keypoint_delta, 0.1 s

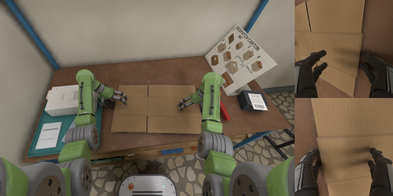R 272 729 431, -14 99 0, -99 -14 3, 126, tips 18 -74 146, 18 74 147, -18 74 147, -18 -74 147. L -179 713 458, 50 86 -2, -86 50 3, 89, tips 19 52 146, 18 -53 146, -18 -53 147, -18 52 147. Base. Head 0 55. Camera 754, 0 82 57, 100 0 0

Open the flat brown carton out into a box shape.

R485501502500499502500499502i500500500m500500500r500500500 L510502500501500503501500502t500500500i500500500m500500500r500501500 B500500500
